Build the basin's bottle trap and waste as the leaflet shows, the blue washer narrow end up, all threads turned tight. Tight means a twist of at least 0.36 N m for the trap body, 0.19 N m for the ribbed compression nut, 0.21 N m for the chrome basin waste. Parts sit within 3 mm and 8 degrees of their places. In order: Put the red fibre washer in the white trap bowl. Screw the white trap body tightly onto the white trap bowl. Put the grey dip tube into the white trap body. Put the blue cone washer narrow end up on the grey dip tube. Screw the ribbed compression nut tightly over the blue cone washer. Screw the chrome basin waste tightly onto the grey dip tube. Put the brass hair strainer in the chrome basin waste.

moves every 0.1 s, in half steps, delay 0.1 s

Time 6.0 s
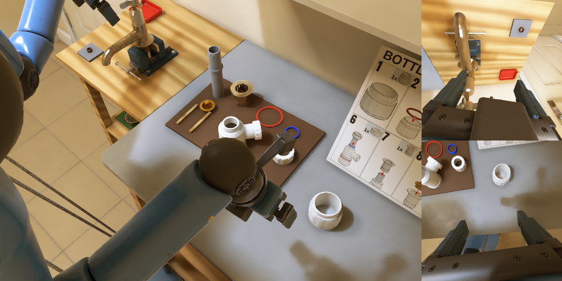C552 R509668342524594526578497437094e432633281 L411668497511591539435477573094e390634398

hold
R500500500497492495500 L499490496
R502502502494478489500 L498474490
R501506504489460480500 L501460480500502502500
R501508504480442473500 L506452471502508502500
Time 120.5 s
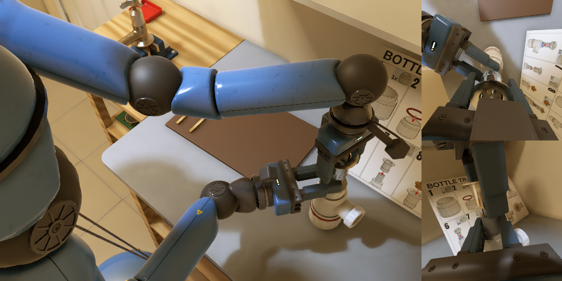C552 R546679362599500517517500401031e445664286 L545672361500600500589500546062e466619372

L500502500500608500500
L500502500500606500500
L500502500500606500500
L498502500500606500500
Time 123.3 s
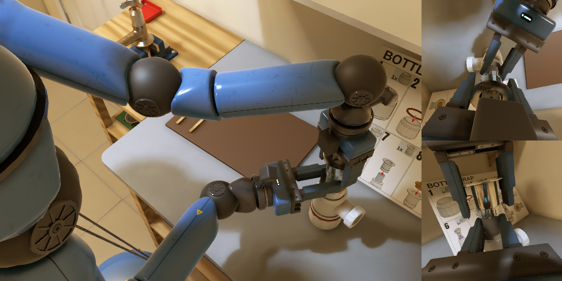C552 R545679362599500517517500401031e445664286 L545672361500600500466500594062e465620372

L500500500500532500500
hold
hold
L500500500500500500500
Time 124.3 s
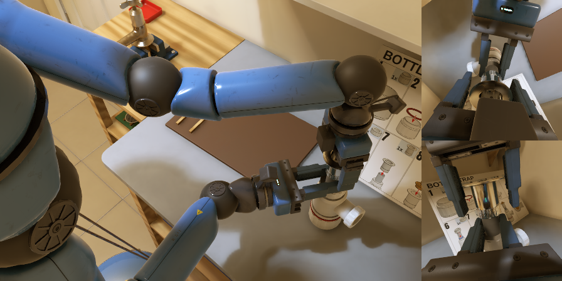C552 R545679362599500517517500401031e445664286 L545672361500600500478500597076e466620372

L500500500500396500500
L500500500500388500500
L500500500500386500500
L500500500500386500500
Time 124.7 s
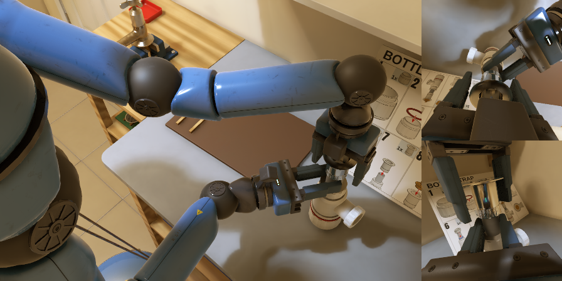C552 R545679362599500517517500401031e445664286 L545672362500600500417500556076e465620372

L500498500500386500500
L500498500498388500500
L500500500498388500500
L500500500500386502500
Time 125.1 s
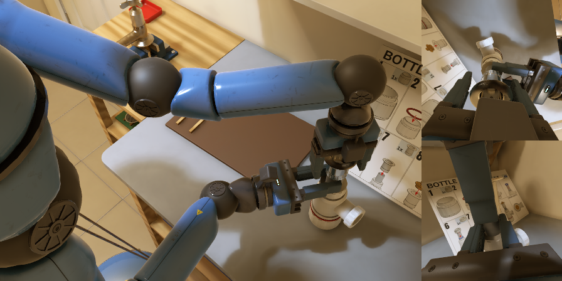C552 R545679362599500517517500401031e445664286 L545672361501600500404501474076e465620372

L500500500500386502500
L500498500500388500500
L500500500500386500500
L500500498500386500500
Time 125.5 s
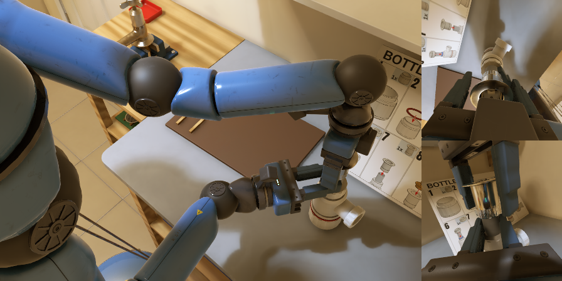C552 R545679362599500517517500401031e445664286 L545672362500600500458500409076e465620372

L500500500500388500500
L500498500498388500500
L500498500498386500500
L500500500500386500500
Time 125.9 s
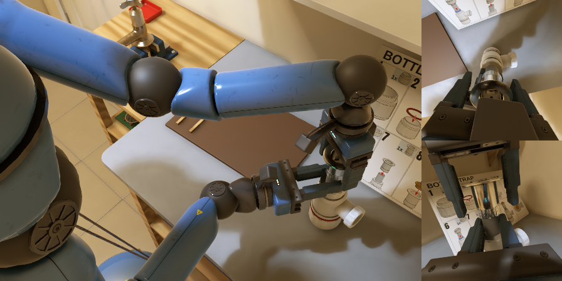C552 R545679362599500517517500401031e445664286 L545672361501600500541500409076e465620372

L500500500500390502500
L500500500500410500500
L500500500500436500475
L498500498500466500500
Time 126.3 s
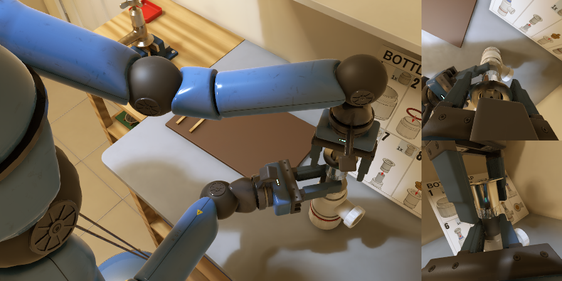C552 R546679362599500517517500401031e445664286 L545672362500600500594500466076e466620372

L500498500
hold
hold
hold
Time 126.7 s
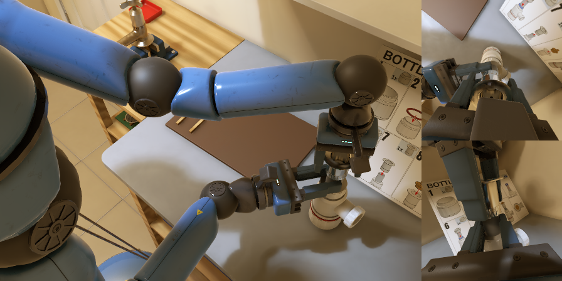C552 R545679362599500517517500401031e445664286 L545672361500600500598500480062e466620372

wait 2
L500500500500530500500
L500500500500562500500
L500500500500586500500
L500500500500602500500
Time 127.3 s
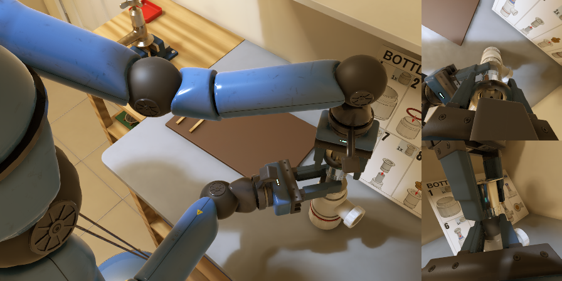C552 R546679362599500517517500401031e445664286 L545672361500600500591500458061e466620372

L500500500500612500500
L500500500498614500500
L500500500498614500500
L500500500500614498500
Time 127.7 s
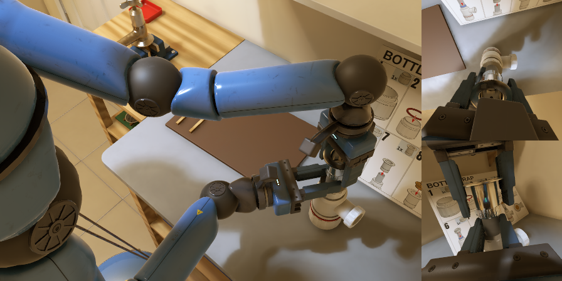C552 R546679362599500517517500401031e445664286 L545672361500600500532500405061e466620372

L500500500500614498500
L500500500500614500500
L500500500500612500500
L500500500500612500500
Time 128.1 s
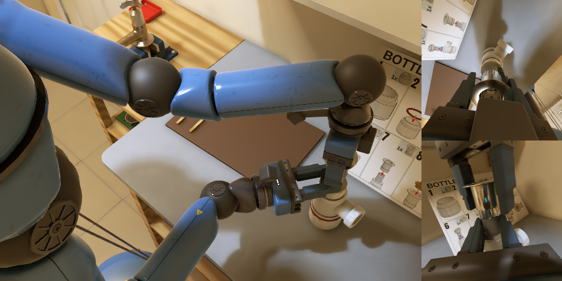C552 R546679362599500517517500401031e445664286 L545672361500600500448500415061e465620372

L500500500500614500500
L500500500500614500500
L500500500500614500500
L500500500500614500500
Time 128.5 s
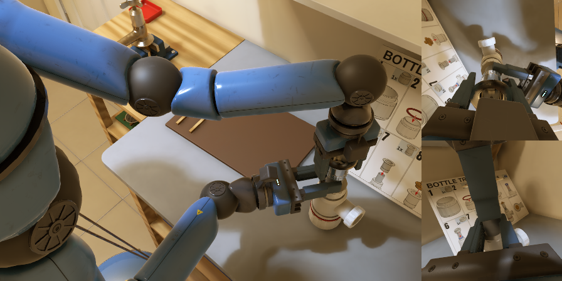C552 R546679362599500517517500401031e445664286 L545672361500600500401500484061e466620372

L500500500500614500500
L500500500500612500500
L500500500498612500500
L500500500498610500500
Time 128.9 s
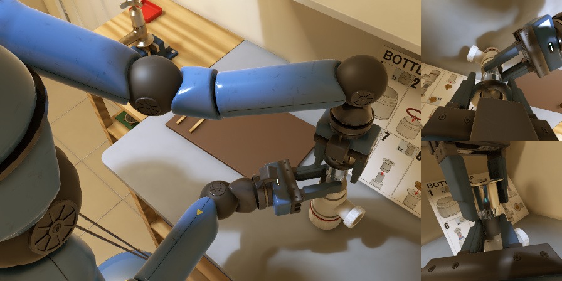C552 R546679362599500517517500401031e445664286 L545672361500600500424500565061e466619372

L500500500500590498500
L500500500500564498514
L500500500500536500500
hold
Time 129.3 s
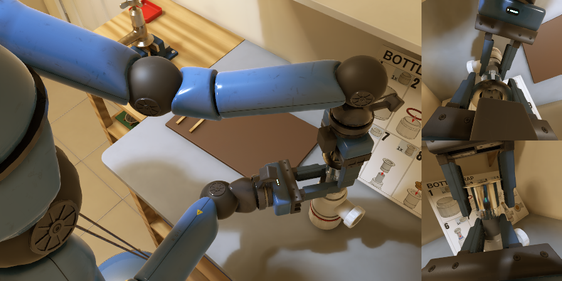C552 R545679362599500517517500401031e445665286 L545672361500600500481500598061e466620372

hold
hold
hold
hold
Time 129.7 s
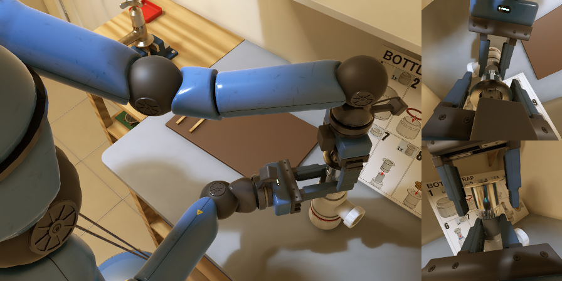C552 R546679362599500517517500401031e445664286 L545672361500600500486500599075e466619372

hold
L500500500500470500500
L500500500500438500500
L500500500500414500500
L500500500500398500500
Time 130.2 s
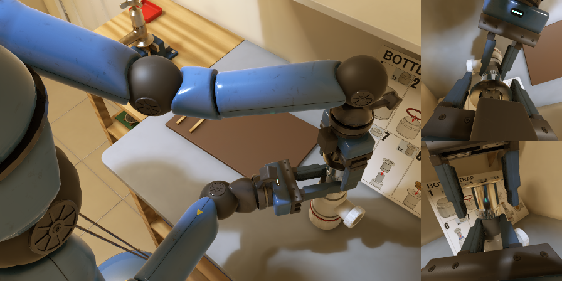C552 R546679362599500517517500401031e445664286 L545672362500600500464500593075e466619372

L500500500500390500500
L500498500500386500500
L500498500500386500500
L500500500500386500500
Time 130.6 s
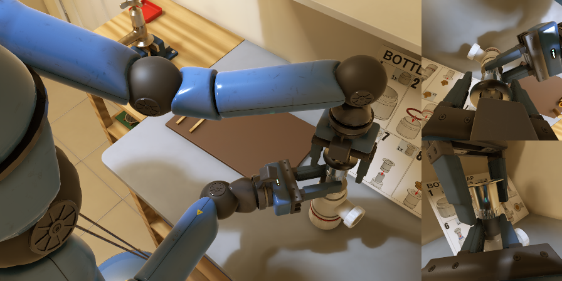C552 R546679362599500517517500401031e445664286 L545672362500600500407500537075e466620372

L498500500500386502500
L498500500500386502500
L500500500500388500500
L500500500500388500500
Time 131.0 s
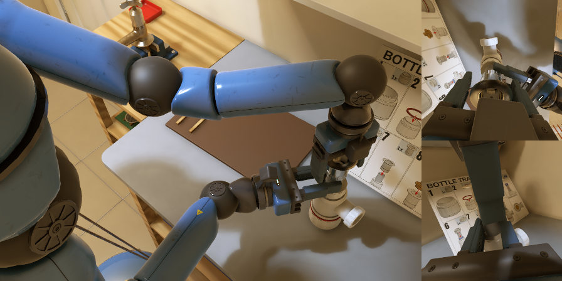C552 R546679362599500517517500401031e445664286 L544672362500600500412500453075e466620372

L500500500500386500500
L500498500500386502500
L500500500500388502500
L500500500500386500500
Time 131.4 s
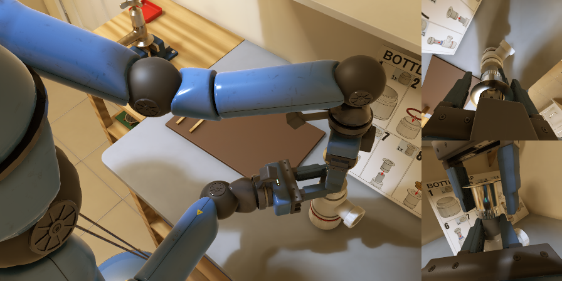C552 R546679362599500517517500401031e445664286 L544672362500600500478500402075e466620372

L500500500500386500500
L500500500500388500500
L500500500500388500500
L500500498500390500500
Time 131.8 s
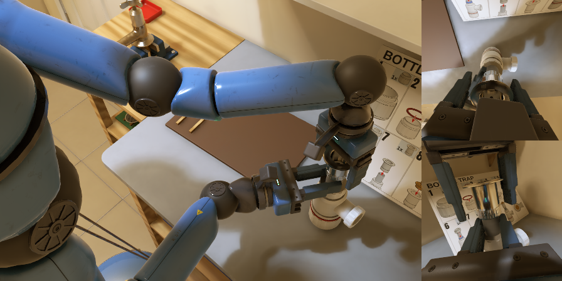C552 R546679362599500517517500401031e445664286 L545672362500600500560500420075e465620372

L500498498500410502500
L500498500500436500475
L500500502500466500500
hold
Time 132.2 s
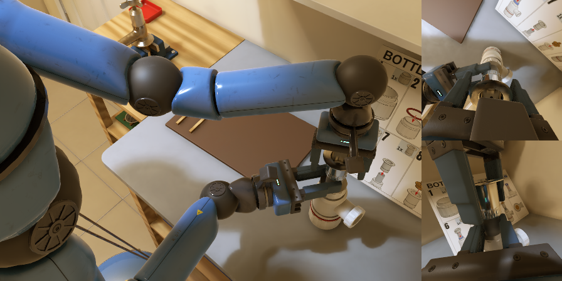C552 R546679362599500517517500401031e445664286 L545672361500600500597500476075e466620372

hold
hold
hold
hold
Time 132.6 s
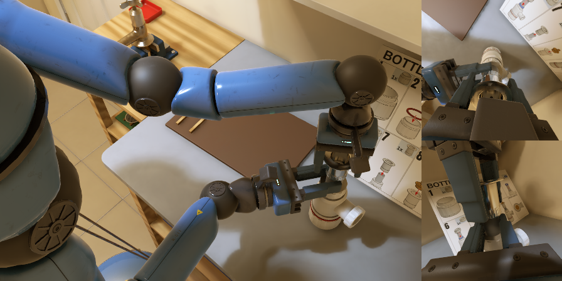C552 R545679362599500517517500401031e445664286 L545672362500600500598500480062e466620372

hold
L500500500500528500500
L500500500500560500500
L500500500500586500500
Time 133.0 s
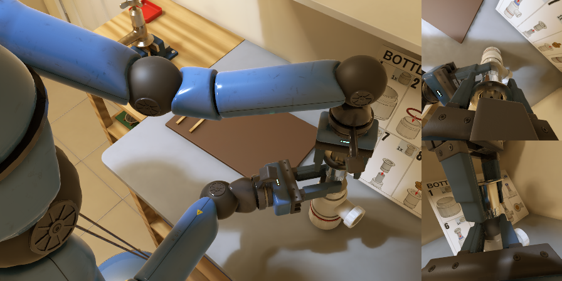C552 R545679362599500517517500401031e445664286 L545672362500600500594500465062e466620372

L500500498500604500500
L500500498500612500500
L500500498500614500500
L500500500500614500500
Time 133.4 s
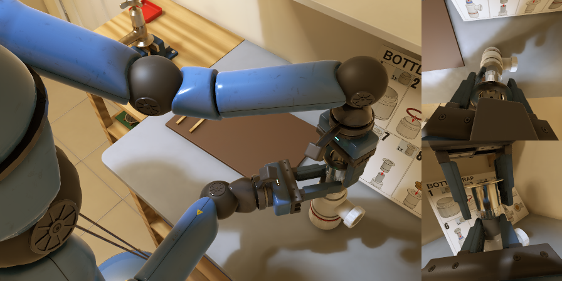C552 R545679362599500517517500401031e445664286 L545672361499600500542500409062e466619372

L500500498498612500500
L500500498498612500500
L500500498500614500500
L498500498500614498500
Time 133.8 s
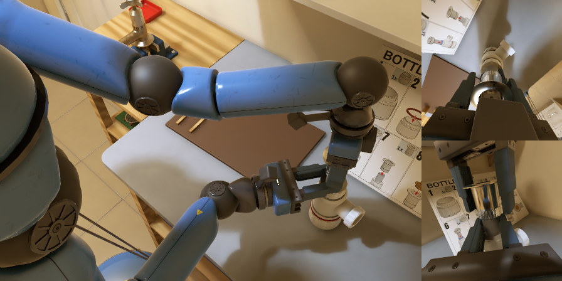C552 R545679362599500517517500401031e445664286 L545672361499600501458500409062e466619372

L498500498498614500500
L498500500498612500500
L498500500500614500500
L498500500500614500500
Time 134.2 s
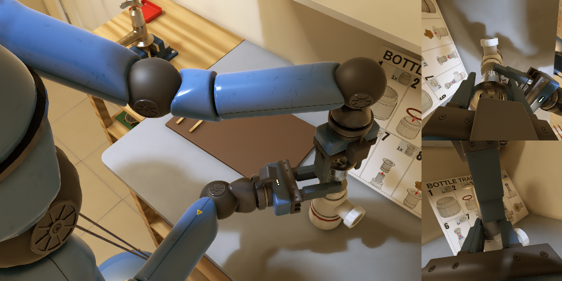C552 R545679362599500517517500401031e445664286 L545673361501600500404501473062e465620372

L498500500500614500500
L500500500500612500500
L500500500500612500500
L500500500500614500500
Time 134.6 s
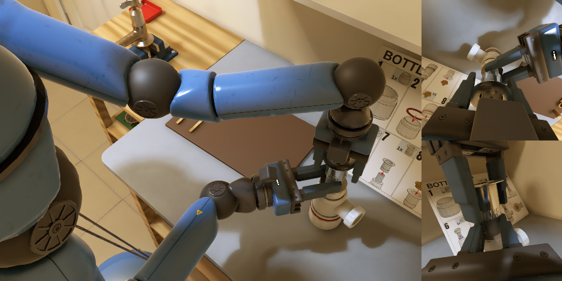C552 R545679362599500517517500401031e445664286 L544673361501600500417500556062e465621372

L500500500500610500500
L500500500500590500500
L500500500500564500514
L500500500500534500500
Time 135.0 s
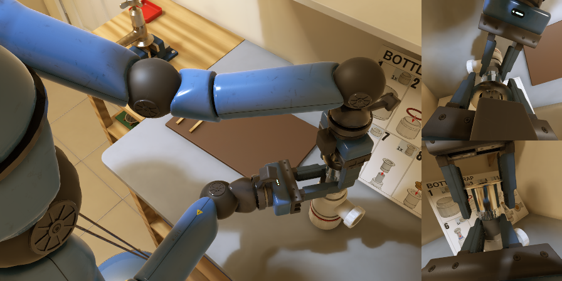C552 R545679362599500517517500401031e445664286 L544673361500600500476500597062e465620372

hold
hold
hold
hold
L500500500500472500500
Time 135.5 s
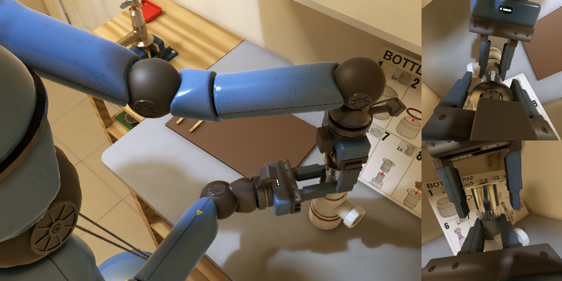C552 R545679362599500517517500401031e445664286 L544673361500600500485500599076e465620372

L500500500500442500500
L500498500498418500500
L500498500498402500500
L500500502500394502500
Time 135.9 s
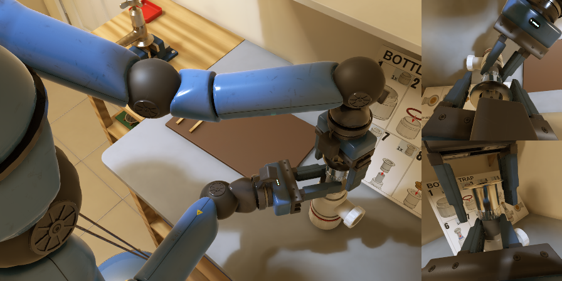C552 R545679362599500517517500401031e445664286 L544673361501600499441501581076e465621372

L500500500500390502500
L500500500500390500500
L500500500500392500500
L500500500500392502500
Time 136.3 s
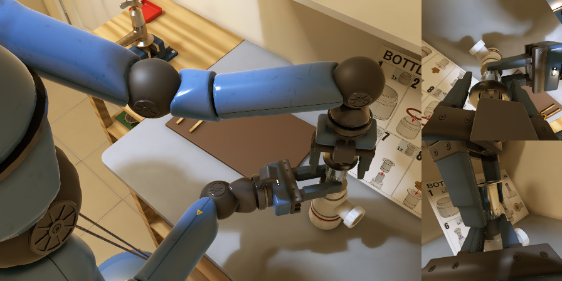C552 R545679362599500517517500401031e445664286 L544673361501600500401501511076e465621372

L500498500500392502500
L500498500500392500500
L500500500500392500500
L500502500500392502500
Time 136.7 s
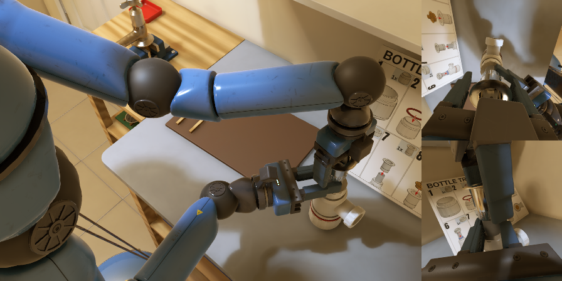C552 R545679362599500517517500401031e445664286 L544673361500600500425500434076e465620372

L502500502500392500500
L502498502500390500500
L500500500500390500500
L500500500500392500500
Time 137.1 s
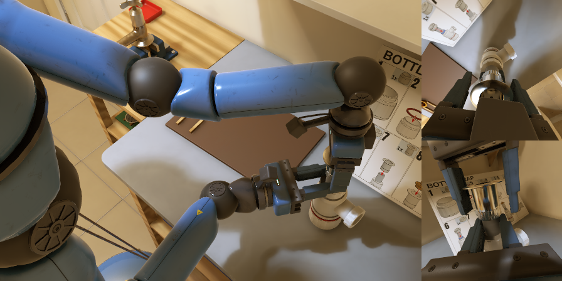C552 R545679362599500517517500401031e445664286 L545673362500600500498500400076e465620372

L500500500498392500500
L500498500498392500500
L500500500500392502500
L500500500500392502500
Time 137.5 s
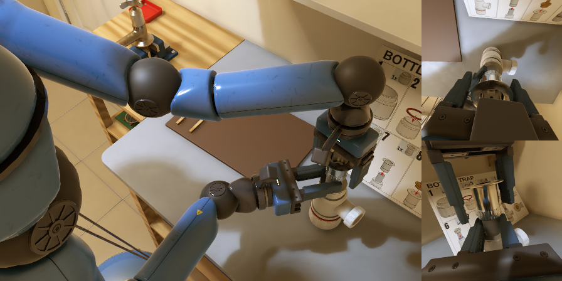C552 R545679362599500517517500401031e445664286 L544673361500600500572499431076e465620372

L500498500500390500500
L500500500500392500500
L500500500500396500500
L500500500500414500500
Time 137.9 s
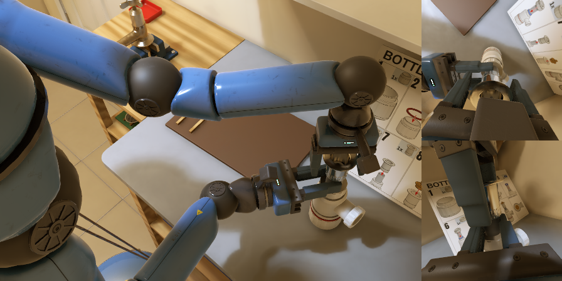C552 R545679362599500517517500401031e445664286 L545673361500600500600500506076e465620372

L500500500500438500475
L500500500500468500500
L500500500500490500500
hold
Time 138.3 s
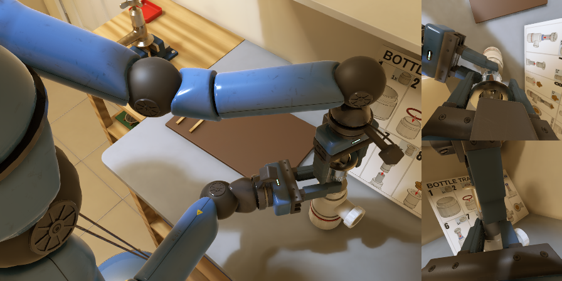C552 R545679362599500517517500401031e445664286 L545673361500600500590500544062e465620372

hold
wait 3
L500500500500526500500
L500500500500556500500
L500500500500580500500
